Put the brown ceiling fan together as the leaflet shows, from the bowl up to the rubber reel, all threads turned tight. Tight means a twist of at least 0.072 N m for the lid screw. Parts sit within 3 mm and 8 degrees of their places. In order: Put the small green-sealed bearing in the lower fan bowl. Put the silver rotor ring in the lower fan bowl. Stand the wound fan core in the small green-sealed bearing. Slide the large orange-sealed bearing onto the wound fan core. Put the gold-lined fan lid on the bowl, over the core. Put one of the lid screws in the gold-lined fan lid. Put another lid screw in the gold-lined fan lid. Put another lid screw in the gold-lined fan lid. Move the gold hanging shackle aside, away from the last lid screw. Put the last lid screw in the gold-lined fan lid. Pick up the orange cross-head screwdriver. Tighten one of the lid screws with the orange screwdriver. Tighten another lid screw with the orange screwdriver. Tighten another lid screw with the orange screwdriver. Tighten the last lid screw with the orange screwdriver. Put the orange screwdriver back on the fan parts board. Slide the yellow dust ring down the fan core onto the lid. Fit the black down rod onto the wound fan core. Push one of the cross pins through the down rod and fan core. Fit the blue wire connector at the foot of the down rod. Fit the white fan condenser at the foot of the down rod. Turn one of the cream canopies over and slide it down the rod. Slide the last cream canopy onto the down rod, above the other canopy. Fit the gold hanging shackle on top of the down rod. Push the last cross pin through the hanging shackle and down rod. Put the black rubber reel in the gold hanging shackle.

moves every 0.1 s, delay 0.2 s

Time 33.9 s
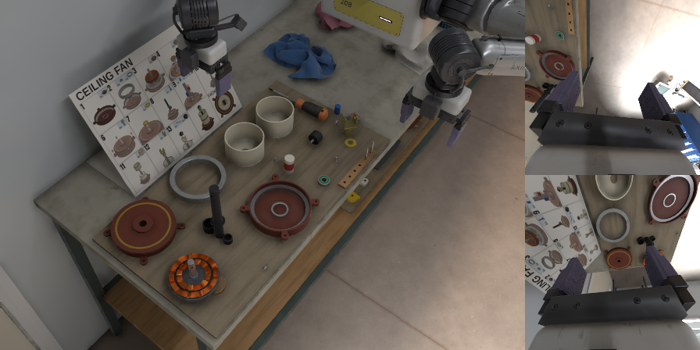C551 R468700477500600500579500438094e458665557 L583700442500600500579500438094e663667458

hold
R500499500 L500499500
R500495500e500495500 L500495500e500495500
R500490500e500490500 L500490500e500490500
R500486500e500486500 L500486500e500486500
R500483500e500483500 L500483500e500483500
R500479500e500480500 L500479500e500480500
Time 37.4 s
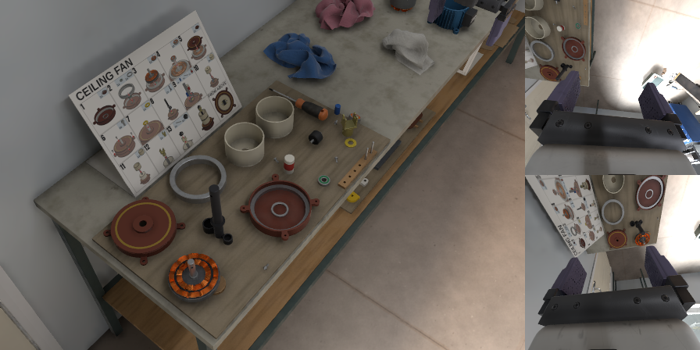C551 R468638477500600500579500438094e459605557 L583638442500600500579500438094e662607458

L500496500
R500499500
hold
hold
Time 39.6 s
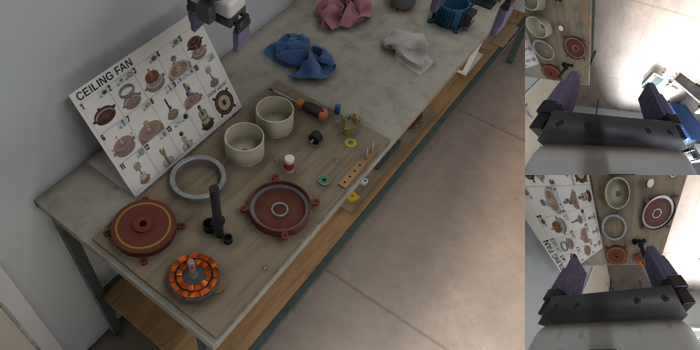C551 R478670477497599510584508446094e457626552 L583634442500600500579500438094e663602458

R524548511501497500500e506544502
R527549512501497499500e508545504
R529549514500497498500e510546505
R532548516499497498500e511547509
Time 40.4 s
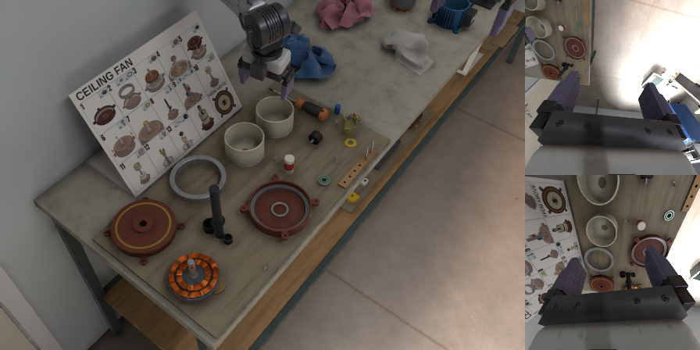C551 R503716489499599511589506455094e464665556 L583634442500600500579500438094e663602458

R539536523497500496500e522545523
R539533525497501496500e525544525
R539529526496503496500e527542529
R537526526496504496500e529540532
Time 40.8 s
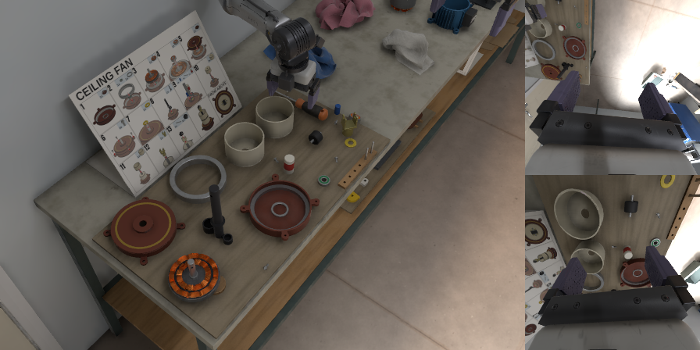C551 R520732499504600507589499455094e473686564 L583634442500600500579500438094e663602458

R536523526496505496500e531537533
R535520527496506496500e532534535
R533516528496507496500e533530537
R530513528497508496500e534526539
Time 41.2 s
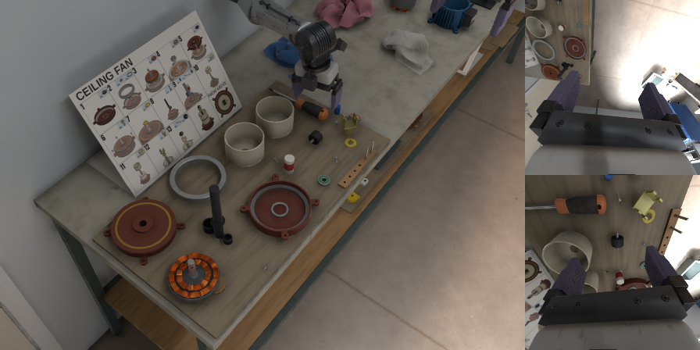C551 R537743511511599500586491449094e486703578 L583634442500600500579500438094e663602458

R528511528498509496500e536523539
R526509528498510497500e536519540
R523507528498511498500e536515541
R520505528498511499500e536511541
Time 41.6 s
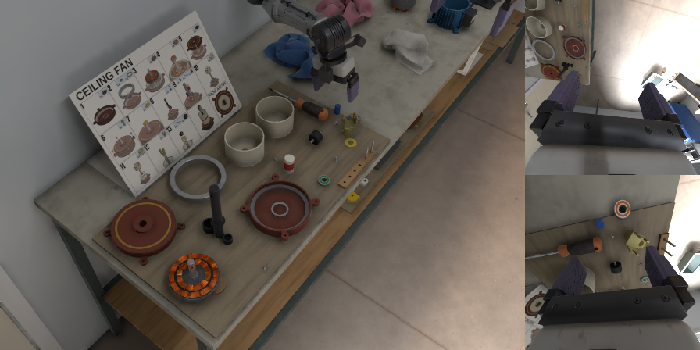C551 R550749523517598494577483439094e501715595 L583634442500600500579500438094e663602458

R518504529499511499500e535507540
R515503529500512499500e534504539
R512501528501512500500e534500538
R510500528501512501500e533497537
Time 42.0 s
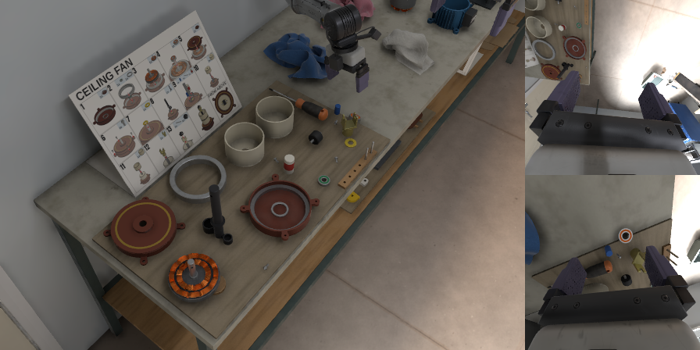C551 R558751536517598489565480427094e517720613 L583634442500600500579500438094e663602458

R509499528502511501500e532495536
R506499528502511501500e530493534
R504498527502511502500e528491532
R503498527503511502500e527489530
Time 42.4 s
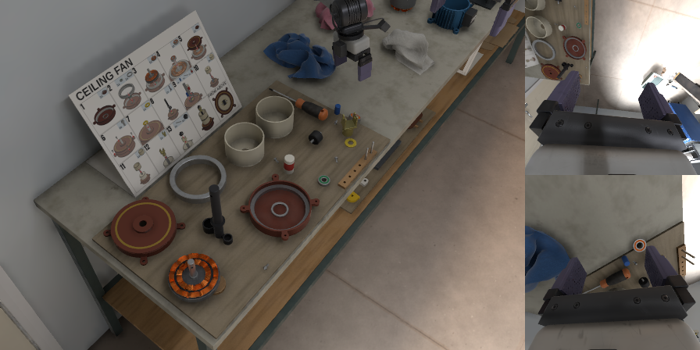C551 R562751549515598489551482416094e531719629 L583634442500600500579500438094e663602458

R503497526503510503500e525487528
R502497526503509503500e523486526
R500497525504509503500e521486524
R499496523504508503500e519487521
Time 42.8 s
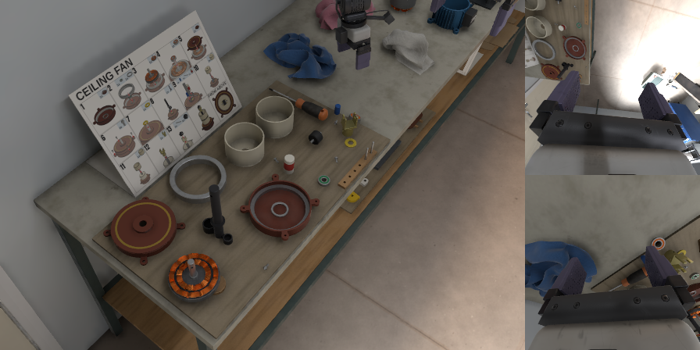C551 R564749560510599490537487408094e543715643 L583634442500600500579500438094e663602458

R499496521503507503500e517487519
R500497519503506503500e516487517
R499497518503506502500e514488514
R499496515503505502500e512489513
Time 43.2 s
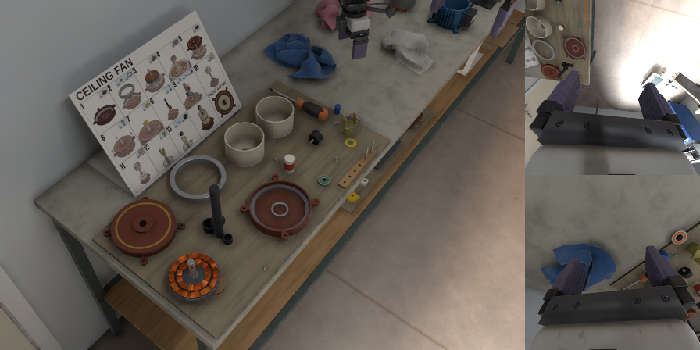C551 R563748571505600495527494404094e552709653 L583634442500600500579500438094e663602458

R499497513502504502500e510491510
R499498511502503502500e508492509
R499498509502502502500
R500498506501502501500
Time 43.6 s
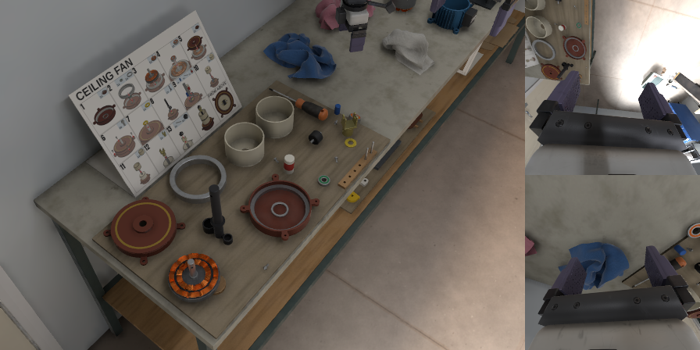C551 R563746577502600498520498402094e557704659 L583634442500600500579500438094e663602458

R499499503
R499500502
hold
hold
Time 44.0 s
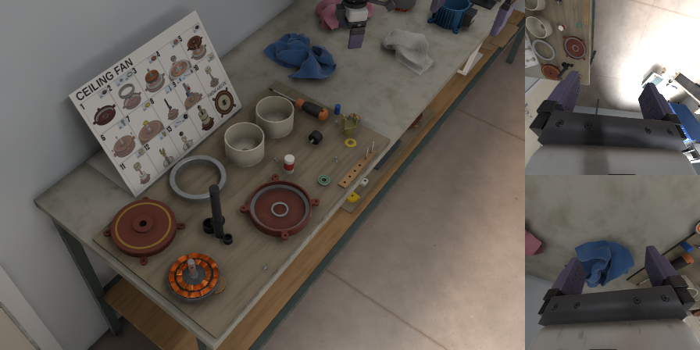C551 R562746579500600499517499402094e558702661 L583634442500600500579500438094e663602458

hold
B504500495
B511500484
B521500470
B530501457
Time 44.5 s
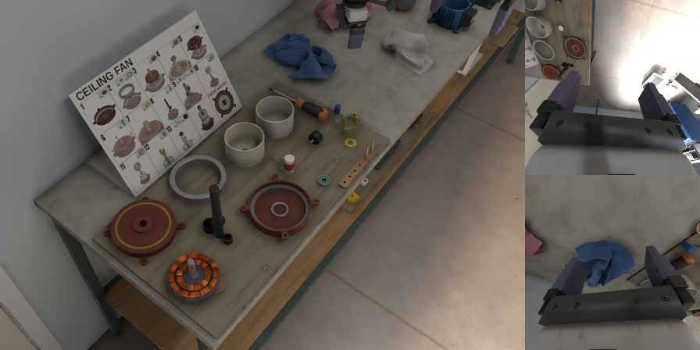C551 R562746580500600500517500402094e558702661 L583634442500600500579500438094e662602457

B537502447
B542503438
B546506431
B548509428
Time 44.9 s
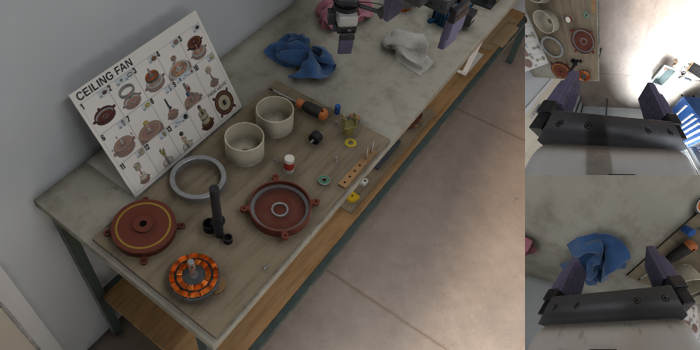C551 R555746572500600499505499400094e561702654 L558634433500600500570500429094e638602439

B548511427
R499500500501500500500 B545513428
B541514431
B535515438
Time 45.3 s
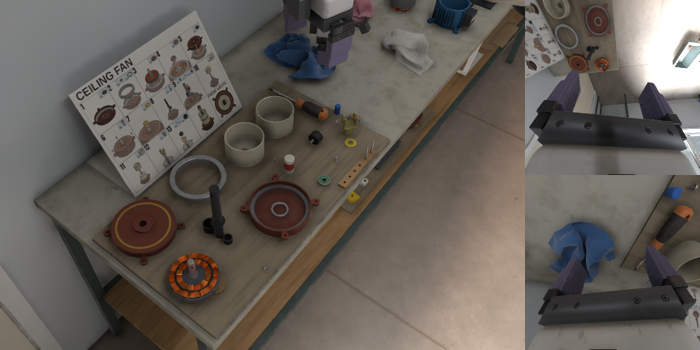C551 R542746560500600499483499401094e565702638 L515634423500600500553500415094e594602411

R501500501 B528514447
B522512457
B515509469
B509505482
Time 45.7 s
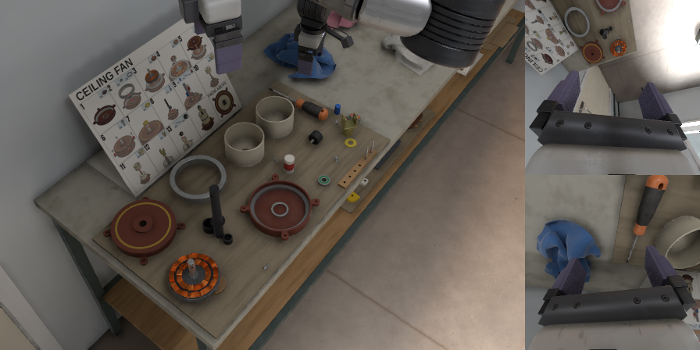C551 R532746550500600500464500407094e571702622 L479634421500600500536500407094e555602394

hold
hold
hold
hold
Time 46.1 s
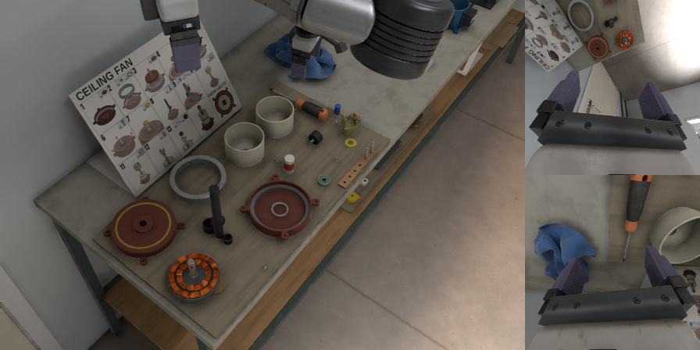C551 R529746547500600500458500409094e572702616 L468634422500600500530500405094e542602390

hold
hold
hold
L500501500
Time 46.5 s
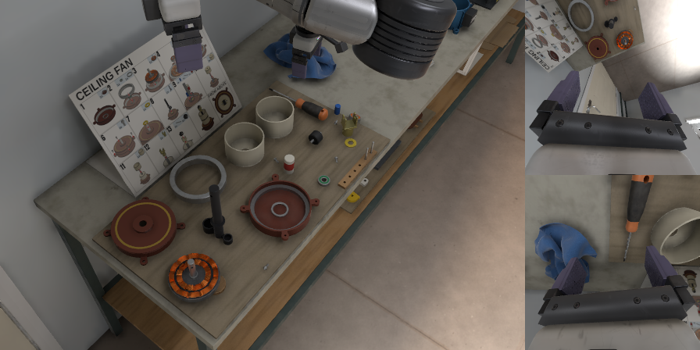C551 R529746547500600500459500409094e572702617 L469634422500600500530500405094e543602390

L499503500
L499506499499501499500
L498510499
L498514499499501499500
L498518499498502499500e496510498
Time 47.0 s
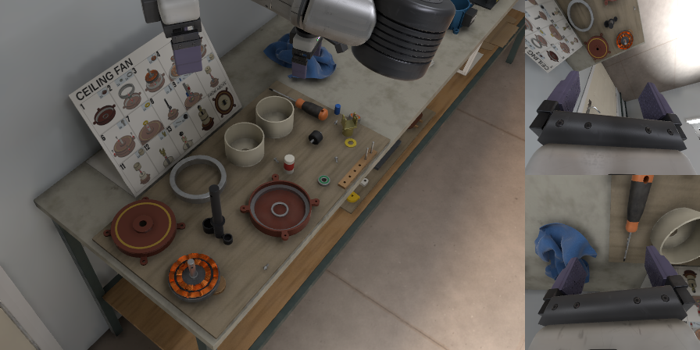C551 R529746547500600500459500409094e572702617 L468636422500600499529499404094e542602390

L497521499497503499500e494512498
L497525499498503498500e494512498
L497528499498503498500e494513498
L498531499497503498500e494515498
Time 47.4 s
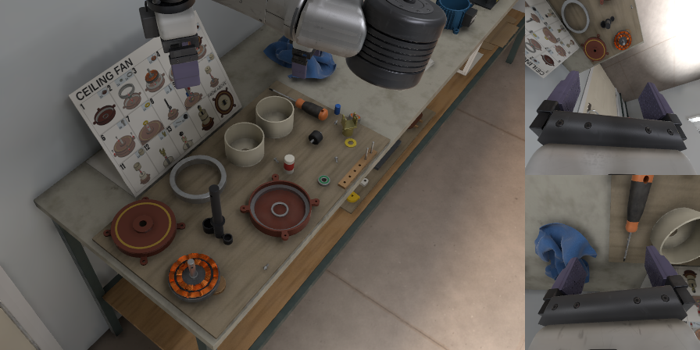C551 R529746547500600500459500409094e572702617 L467644421502600496526496404094e541606389

L499534499497504498500e495516498
L500537500497505498500e495518498
L502540501497506498500e496519498
L504542502497507498500e497522498
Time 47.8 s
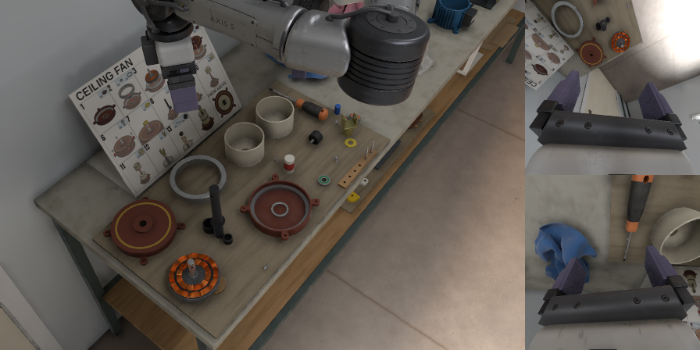C551 R529746547500600500459500409094e572702617 L466657421505600493521492403094e538612389

L505544503497507498500e498524498
L507545504497507498500e497525499
Re500499500 L510546505497508498500e499525500
L512547507498508498500e501527500
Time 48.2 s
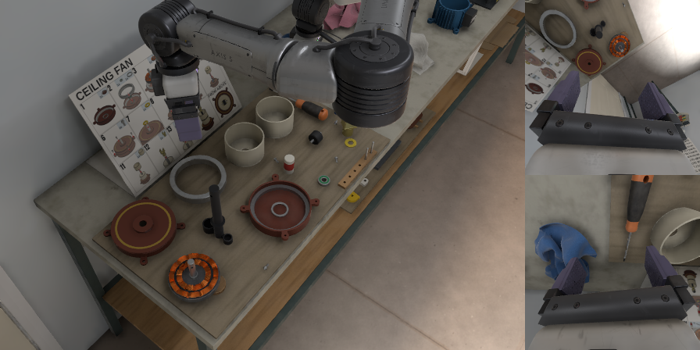C551 R529746547500600500459500409094e572702617 L468676421507599487511486402094e536622388

L515547508499509498500e502528501
L517546510499509499500e505528501
L520546511499509499500e506528502
L522545513500510499500e506526503
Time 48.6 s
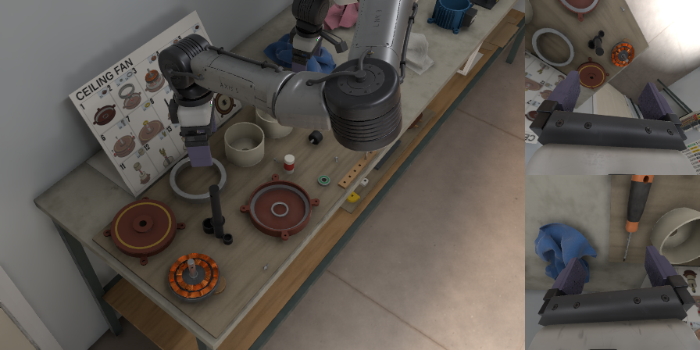C551 R529746547500600500459500409094e572702617 L473697424509598483498483401094e536634388

L524543514501510499500e509526503
L526541515501510499500e512527503
L528538517501510499500e513526504
L529536519502510499500e514524504
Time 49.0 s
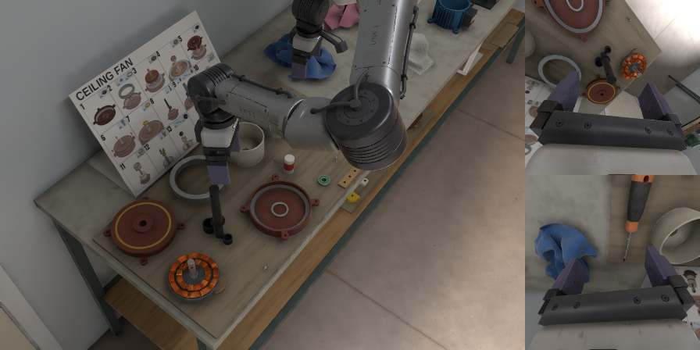C551 R529746547500600500459500409094e572702617 L482717430508598481483483403094e539646389

L530533519503509500500e515522505
L531531519503509500500e517521505
L532527520503509500500e518520506
L532524521503509500500e519519506
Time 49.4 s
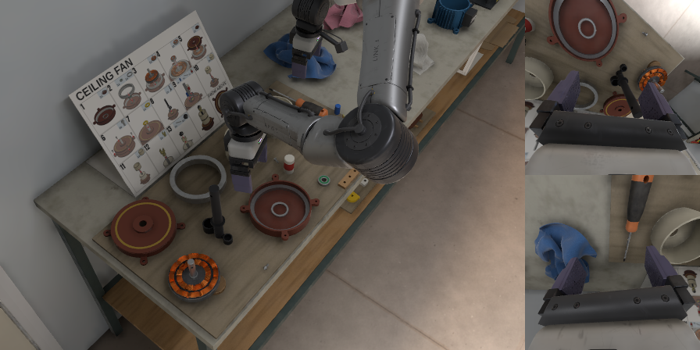C551 R529746547500600500459500409094e572702617 L495733438506598483469486406094e545657391

L531521520503508500500e519517506
L531519520504507500500e519515506
L530516519504507501500e519512505
L529513519504507501500e519511505
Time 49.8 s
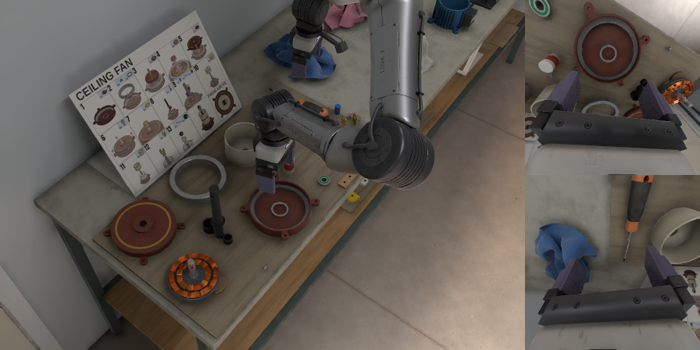C551 R529746547500600500459500409094e572702617 L509744447504599487456490411094e553665394

L528510518503506500500e518510506
L526508517503505500500e517508506
L523507516504505501500e516507505
L522506514503504501500e515506504
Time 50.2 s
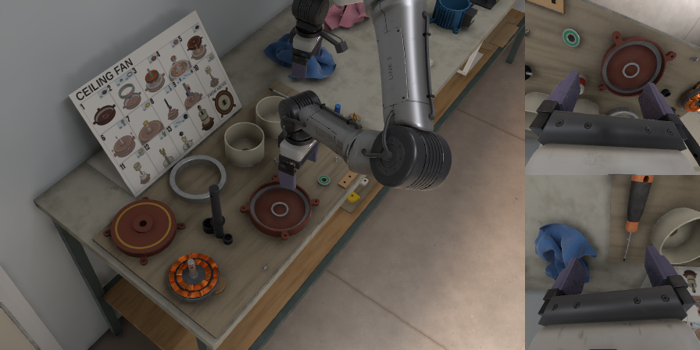C551 R529746547500600500459500409094e572702617 L522750455502600492447494415094e561670396

L520504513503504500500e513504504
L517502512503503500500e511503504
L514502510502503501500e510503503
L512501508502502501500e509502503
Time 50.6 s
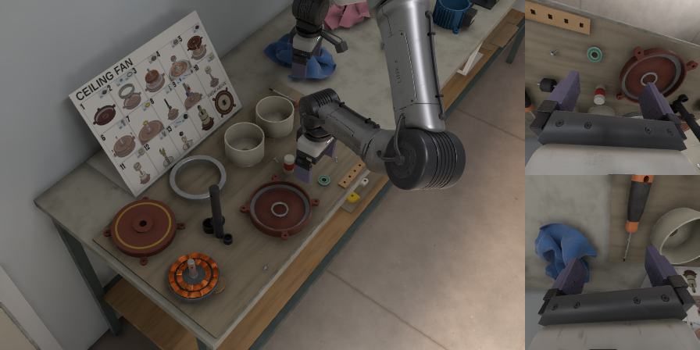C551 R529746547500600500459500409094e572702617 L532753462501600497442498419094e568673398

L510501506501502500500e507501502
L507501504501501500500e505501502
L504500503
hold
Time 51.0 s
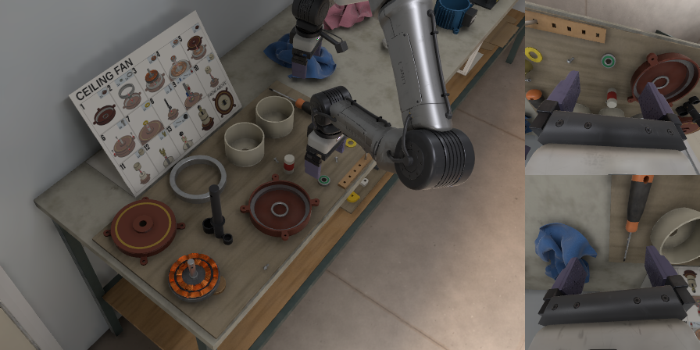C551 R529746547500600500459500409094e572702617 L537753466500600499439499421094e572674400

hold
L500500500
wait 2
L498514502500501500460
L496528504500501500460
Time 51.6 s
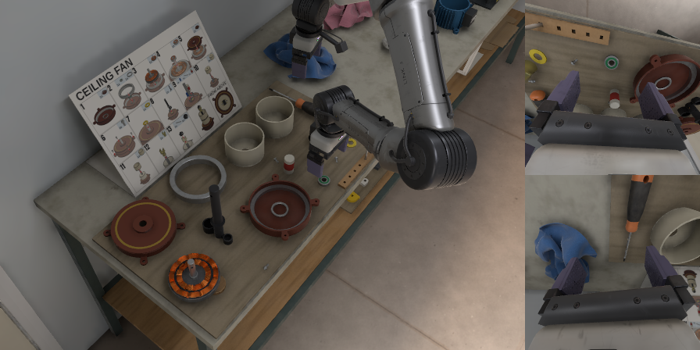C551 R529746547500600500459500409094e572702617 L538753466500600500439500421094e572674400

L496529505500500500460
L498524503
L499518500500500500461
L500511500
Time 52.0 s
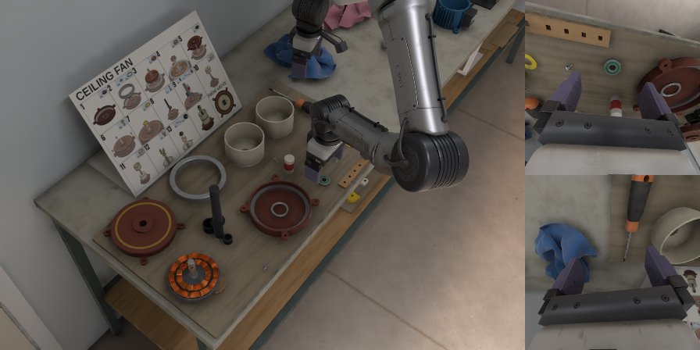C551 R529746547500600500459500409094e572702617 L537762468500600500438500421085e571679403

L500505500
hold
hold
L500500500
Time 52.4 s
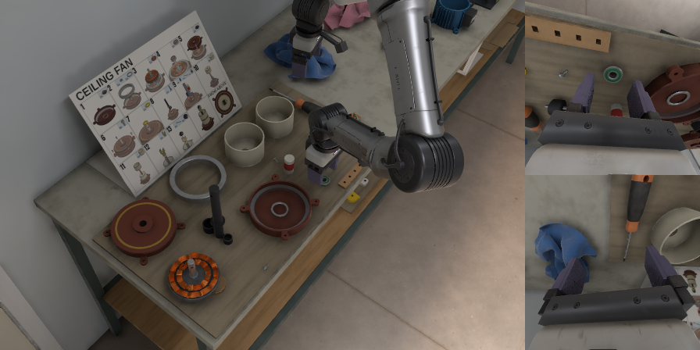C551 R529746547500600500459500409094e572702617 L537768468500600500438500421053e571682405

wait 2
L500506501500500500494
L499512501
L499513501
L500510500
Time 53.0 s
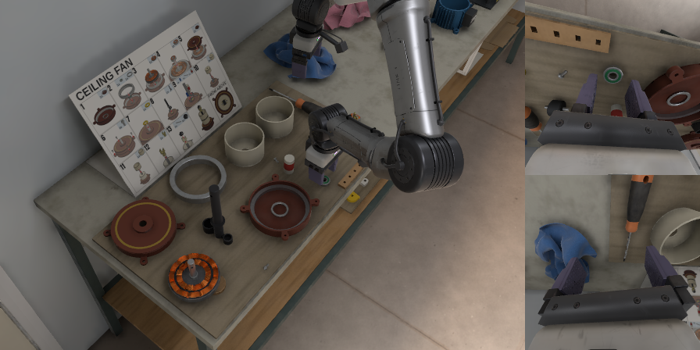C551 R529746547500600500459500409094e572702617 L537769468500600500438500421046e571683405

L500506500
L500502500
hold
L500500500500500500460
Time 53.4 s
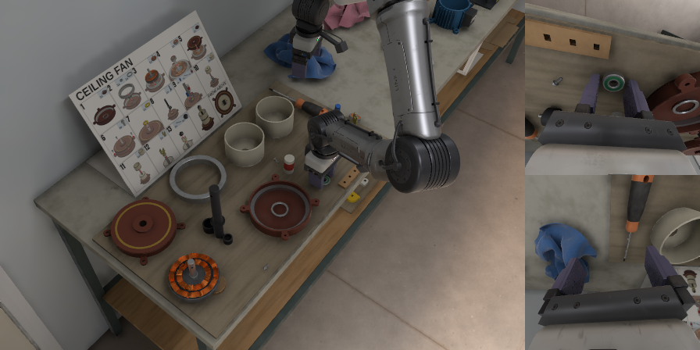C551 R529746547500600500459500409094e572702617 L537773468500600500438500421040e570685407

hold
hold
hold
hold
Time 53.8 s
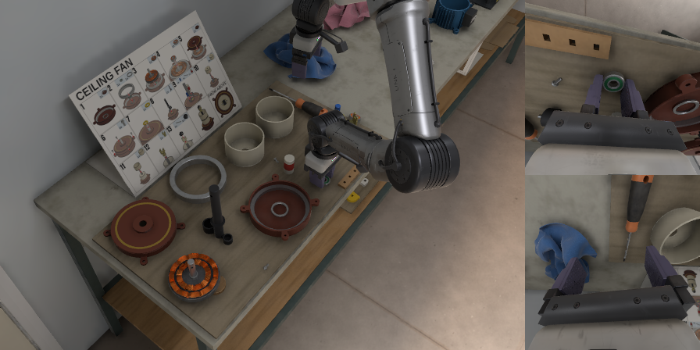C551 R529746547500600500459500409094e572702617 L537774468500600500438500421030e570685407

hold
L498490498
L494480496
L485474487
L475472479
L466481472
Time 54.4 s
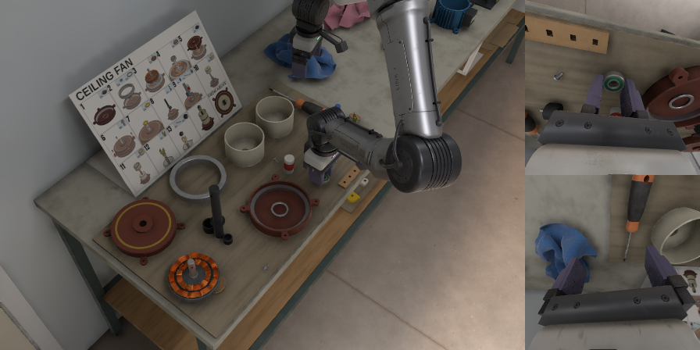C551 R529746547500600500459500409094e572702617 L536769468500600500438500421030e570683405

L461493469
L460503468
L461509469e482495495
L470511476
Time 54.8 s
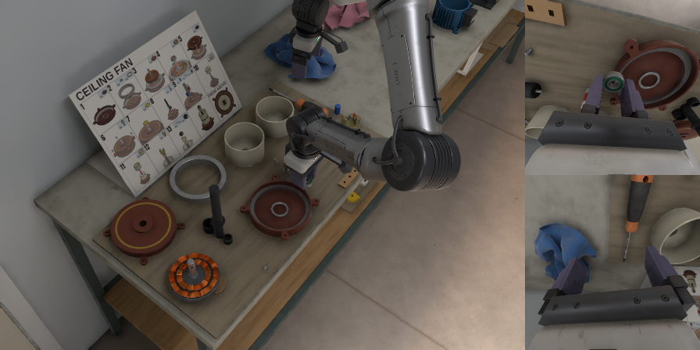C551 R529746547500600500459500409094e572702617 L522761456500600500438500421030e566676400

L481511485
L492512494
L498511498
L501507500
